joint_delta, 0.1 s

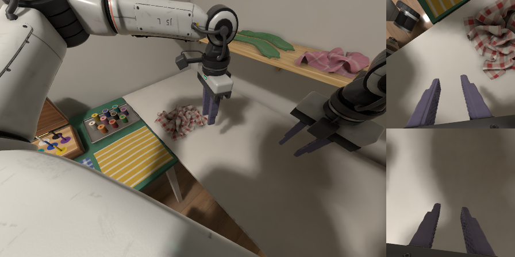R joints 104 41 -95 111 -88 86 -82, 459 -155 946, 18 1 -98, -46 -88 -9, 39. L joints 113 28 -107 95 -70 84 14, 468 117 957, 0 0 -100, 74 67 0, 39. Torso joints 313. Base. Head 24 49. Camera 141 31 1279, 60 26 -76, 41 -91 0

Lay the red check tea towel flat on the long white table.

R497496502503493494468500 L492519508505490508401500
